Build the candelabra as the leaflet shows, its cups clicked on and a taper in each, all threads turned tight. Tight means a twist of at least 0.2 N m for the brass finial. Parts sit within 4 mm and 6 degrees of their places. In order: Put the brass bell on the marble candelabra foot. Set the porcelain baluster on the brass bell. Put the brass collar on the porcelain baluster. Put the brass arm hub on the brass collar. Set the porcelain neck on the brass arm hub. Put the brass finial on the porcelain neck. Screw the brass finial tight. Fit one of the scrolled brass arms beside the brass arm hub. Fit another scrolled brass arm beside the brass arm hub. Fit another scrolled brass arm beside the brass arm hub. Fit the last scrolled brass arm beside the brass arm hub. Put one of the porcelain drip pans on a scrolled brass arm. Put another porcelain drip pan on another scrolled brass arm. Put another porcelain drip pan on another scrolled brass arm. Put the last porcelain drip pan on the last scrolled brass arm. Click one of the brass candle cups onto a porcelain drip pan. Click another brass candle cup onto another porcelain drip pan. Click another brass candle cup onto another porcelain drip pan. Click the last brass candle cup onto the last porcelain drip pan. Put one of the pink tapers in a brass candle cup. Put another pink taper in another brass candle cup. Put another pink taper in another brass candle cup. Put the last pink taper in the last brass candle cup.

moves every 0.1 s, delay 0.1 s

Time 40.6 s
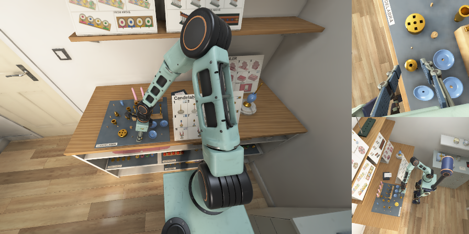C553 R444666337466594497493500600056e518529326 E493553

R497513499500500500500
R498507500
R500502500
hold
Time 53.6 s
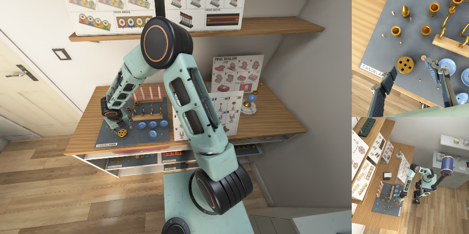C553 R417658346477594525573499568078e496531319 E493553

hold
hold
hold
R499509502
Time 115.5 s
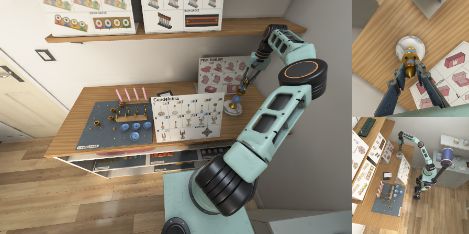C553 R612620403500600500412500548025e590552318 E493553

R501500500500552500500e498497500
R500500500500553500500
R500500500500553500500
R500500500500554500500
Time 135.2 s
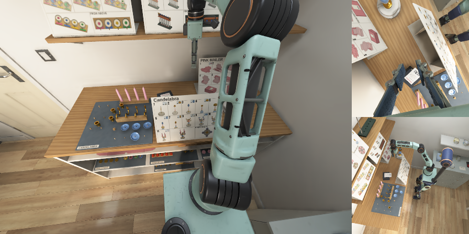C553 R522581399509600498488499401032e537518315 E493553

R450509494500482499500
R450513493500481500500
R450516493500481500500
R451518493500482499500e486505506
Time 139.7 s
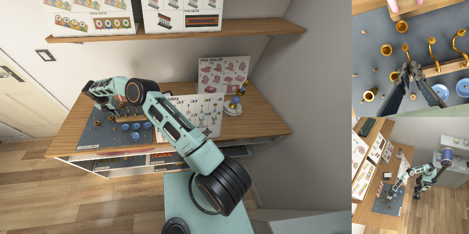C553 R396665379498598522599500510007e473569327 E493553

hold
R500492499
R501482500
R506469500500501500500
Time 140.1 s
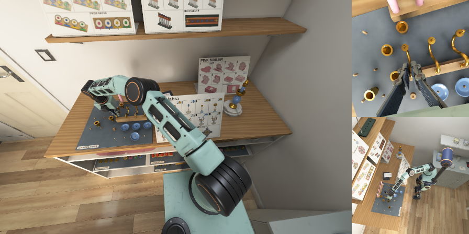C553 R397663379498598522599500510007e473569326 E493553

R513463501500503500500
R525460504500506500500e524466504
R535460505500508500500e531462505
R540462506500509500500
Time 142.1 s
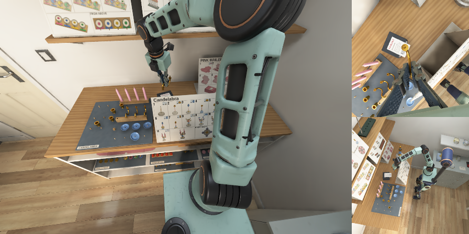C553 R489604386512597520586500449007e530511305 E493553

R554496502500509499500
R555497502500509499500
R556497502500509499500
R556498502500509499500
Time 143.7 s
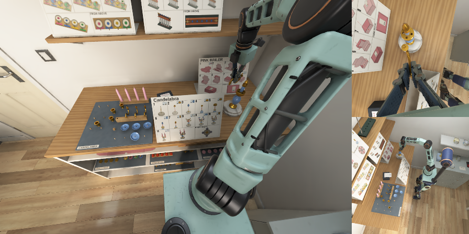C553 R586599389522597511548500412007e554510297 E493553

R556499502500509499500
R554503505501509499500
R552509508501510499500
R548518514500511499500e525529524
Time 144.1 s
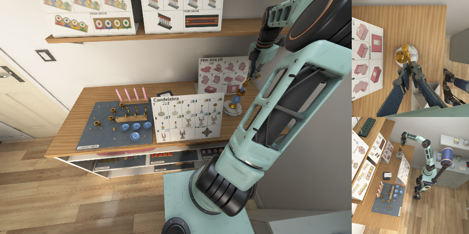C553 R611600391523597508535499406007e563516303 E493553

R541526519501512499500
R531535523501512498500
R521540526501510498500
R511536524501508498500
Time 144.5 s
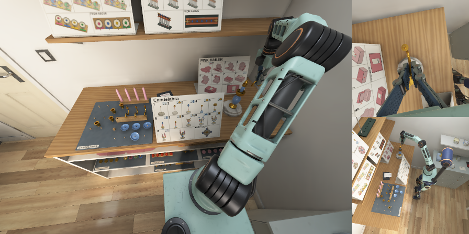C553 R627612399525597504518499402007e573531315 E493553

R504527518501506499500
R500513509
R499503503
hold
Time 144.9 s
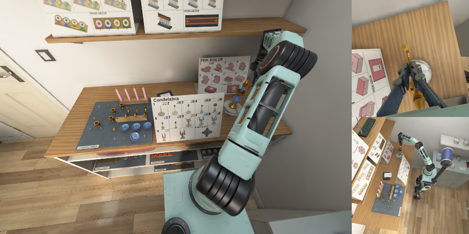C553 R629622405526597502511499401007e575543324 E493553

hold
R491502498
R483505496499500500500
R483505496
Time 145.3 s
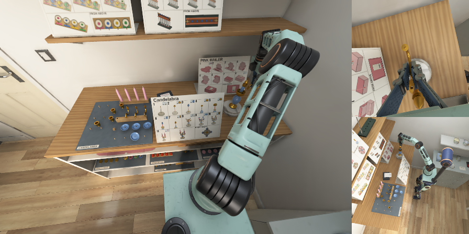C553 R627623404526597502511500401007e574542324 E493553

R488505498
R494506499499500500500
R498506500
R500504500
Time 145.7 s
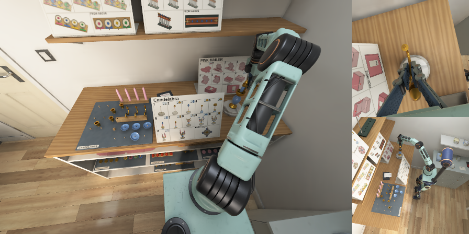C553 R623625404526596501511498401007e572539323 E493553

hold
hold
hold
R500505500
R499509500
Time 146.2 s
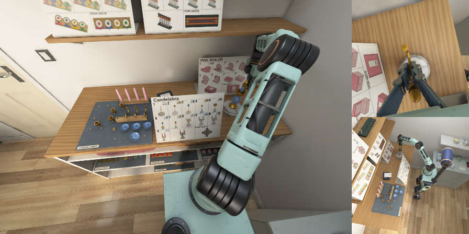C553 R623626404526596501511498401007e572539324 E493553

R500508500
R500504500500500500519
hold
hold
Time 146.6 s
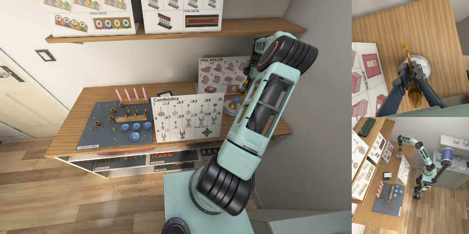C553 R623629404526596501511498401014e572540324 E493553

R500500500
hold
hold
R497487500500499500506
R494472500
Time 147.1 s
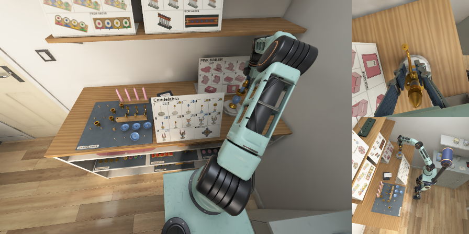C553 R622629403526596501511498401026e572540324 E493553

R496457500501497500500
R500450500500494500500e500489490
R500447500500492501500
R497449499500490501500
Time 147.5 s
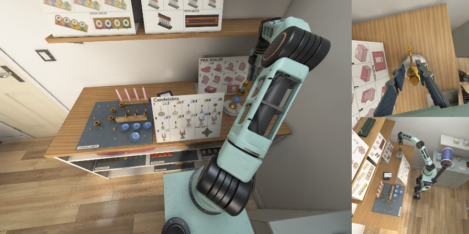C553 R621609404526596504518499402032e570535321 E493553

R485451498499488500500
R472457497499487500500
R460471496500487501500
R452485494499487501500
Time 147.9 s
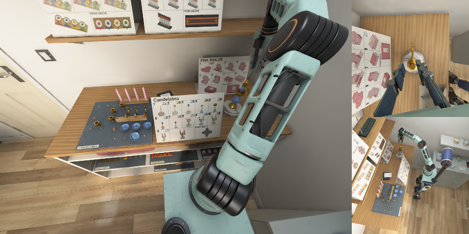C553 R613589403525597508536499407032e567528316 E493553

R448496494499489500500
R446503494500490501500
R447507493500491501500e485483483
R448508493499491501500
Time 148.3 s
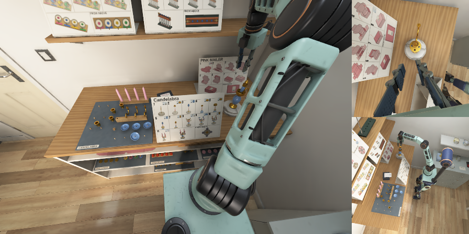C553 R590588400522597512551499414032e558517307 E493553

R447509494499491501500
R446509494500492501500
R447508493500492501500
R447508493499491501500
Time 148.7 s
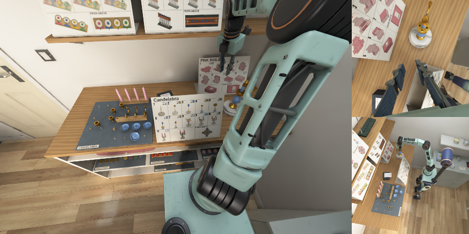C553 R566592397520597515562499421032e550511301 E493553

R447509494499491501500
R446509494500491501500
R447509493500491501500e490497497
R447508493500492501500e491499500
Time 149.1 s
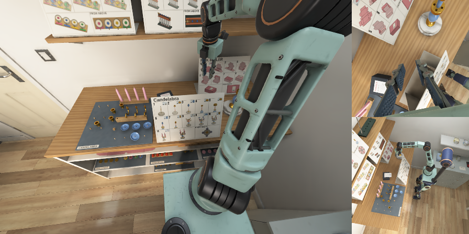C553 R543596395518597517572499431032e543508298 E493553

R447509494499492501500e490500502
R445509493499491501500e489500504
R446509493500491501500
R447508493500491501500
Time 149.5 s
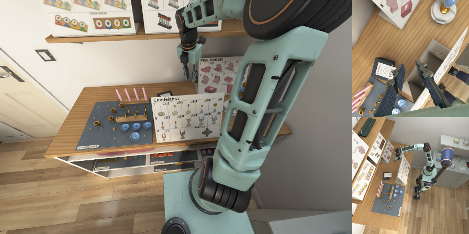C553 R519600392515597519580499441032e539508299 E493553

R447509493499491501500
R446509494500491501500
R447509494500491501500
R447508493500491501500e486508514
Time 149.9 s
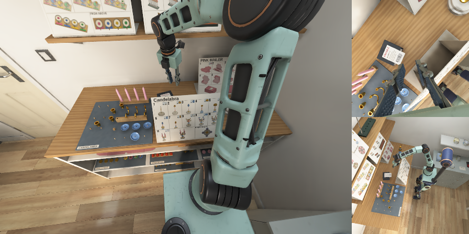C553 R496604389512597520588499452032e533510303 E493553

R448509493500492500500e486510515
R448509493500492501500
R446510493500491501500
R447512493500491501500
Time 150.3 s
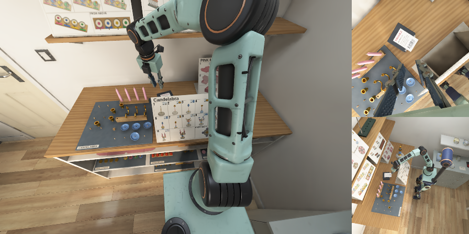C553 R473607386509597521593499464032e526514309 E493553

R449516493500491501500
R450518494500490501500
R451522494500490501500e476520518
R454525494500490501500e476522517
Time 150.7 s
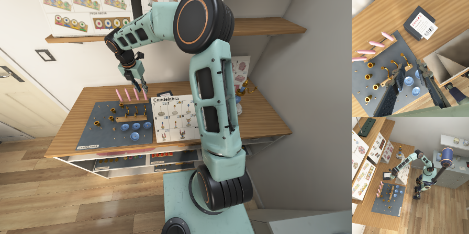C553 R450615383505598521598499478032e514520317 E493553

R456529494500491501500e475522514
R457532494500491501500e473524513
R459536494500490501500e473526512
R463538495500490501500e475527511
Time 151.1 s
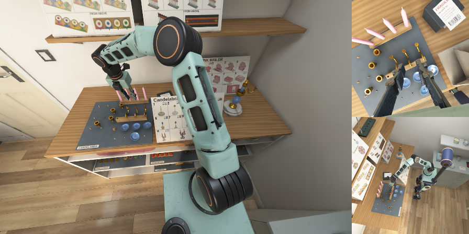C553 R430628381502598521600499492032e503531324 E493553

R466541496500490501500e476529510
R469541497501491501500e477529509
R476535497501493501500
R484525497500495501500
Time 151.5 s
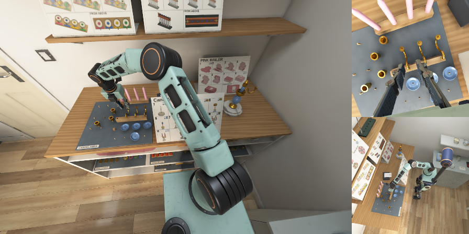C553 R416646379499598521600500506032e491545328 E493553

R492514499500497501500
hold
hold
hold
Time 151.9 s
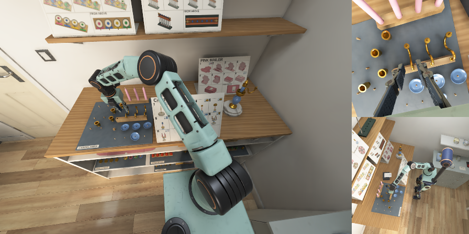C553 R413651378498598521600500509032e488550329 E493553

R500512502501500500500
R500523503
R500526503
R500522503501500500500
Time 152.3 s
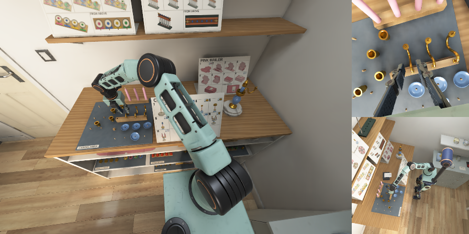C553 R413657379498598521600500509032e487552330 E493553

R500519503
R499515502
R500508502
hold
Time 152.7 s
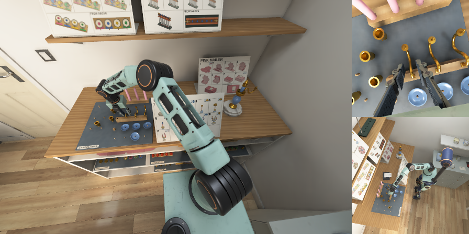C553 R413665380498598522600500509032e485557331 E493553

hold
R500500500500500500468
hold
hold
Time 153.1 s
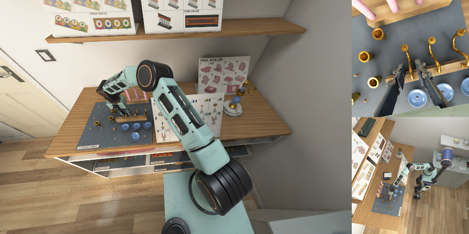C553 R413665381498597522600500509024e485557331 E493553

hold
hold
hold
hold
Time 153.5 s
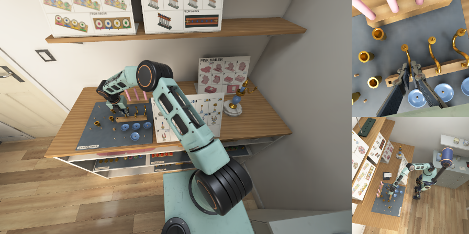C553 R413665381498597522600500509007e484557331 E493553

hold
R500492500
R501483500
R506471501e511484499
R512466504e517480500
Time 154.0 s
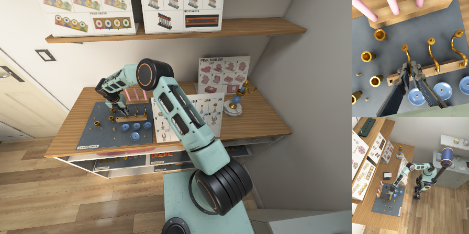C553 R413662381498597522600500509007e485555330 E493553

R523464509e524475500
R534466513e531472499
R541468514e534473499
R542471514e534476498
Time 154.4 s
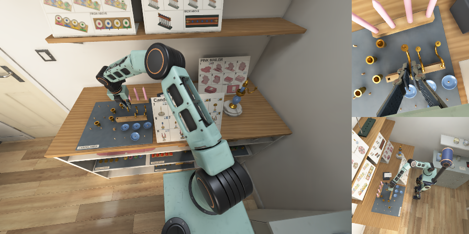C553 R423647384498597523600500509007e496544330 E493553

R544475515500500499500e534478497
R546479516
R547484516500500500500
R550488517
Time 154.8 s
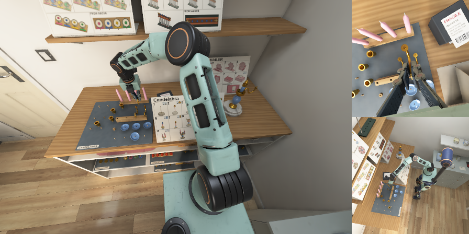C553 R442635390498597523600500510007e511534329 E493553

R551493516
R551495515500500499500e532491497
R550496514e531493497
R551496513e529493494
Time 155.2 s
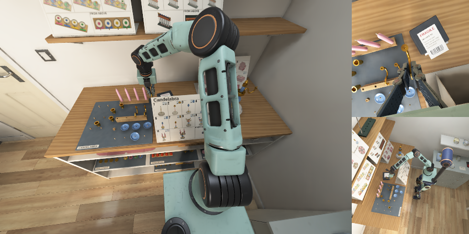C553 R464632397497597523600500510007e525528327 E493553

R551497512e529494493
R552496511e529494492
R552496510e528494491
R553496509501500499500e528495490
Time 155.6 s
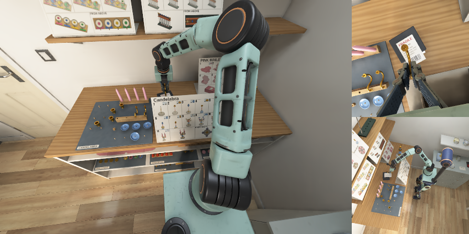C553 R487630402498597523600500510007e538525324 E493553

R551497508
R551496508
R552496507
R554496508
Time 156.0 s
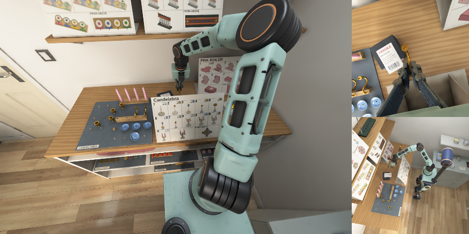C553 R510629406498597524599500510007e550524319 E493553

R553497508e527503492
R554497508
R552496508
R552496507501500500500
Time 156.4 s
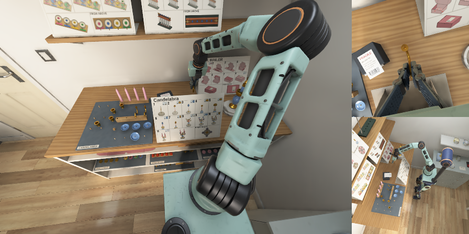C553 R533627409498597524600500510007e561525316 E493553

R553497507
R554497508e524511495
R553497508e524514497
R553496508
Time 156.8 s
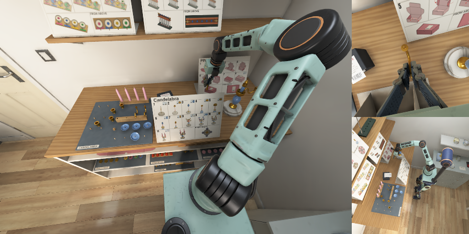C553 R556626412497597525599500510007e571529313 E493553

R553496507
R553497507
R553497508
R552496508
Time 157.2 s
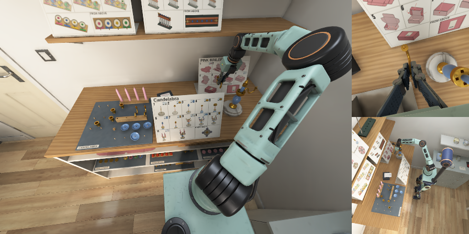C553 R580624416497597525599500510007e580535313 E493553

R553496507501501499500e516522505
R551497507
R542498506
R528498504
